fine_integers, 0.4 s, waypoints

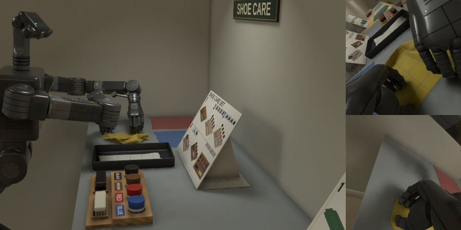R 351 284 17, 1 3 -100, 42 91 3, 23, tips 15 28 124, 21 65 125, 5 66 125, -13 66 122, -27 68 110. L 491 273 16, -1 -2 -100, 9 100 -2, 38, tips 15 -20 125, 21 -73 125, 4 -73 125, -12 -74 122, -28 -76 109. Base. Camera 237 -1648 602, 23 94 -25, 97 -23 0
35131,28418,1695,6792,30580,441,2263,1486,2784,12426,2141,6530,12520,456,6566,12521,-1269,6635,12200,-2748,6843,10962,49084,27272,1570,-1388,-31333,345,3795,1481,-2036,12456,2088,-7335,12536,406,-7327,12515,-1232,-7385,12153,-2752,-7580,10888,0,0,0

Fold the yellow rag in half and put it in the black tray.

35133,28415,1374,6942,30524,444,2280,1494,2787,12428,2145,6537,12519,458,6585,12528,-1272,6676,12204,-2740,6827,10960,49079,27263,1272,-1198,-31409,330,3821,1476,-2047,12458,2086,-7272,12504,406,-7191,12469,-1237,-7384,12152,-2746,-7564,10888,-6,17,7
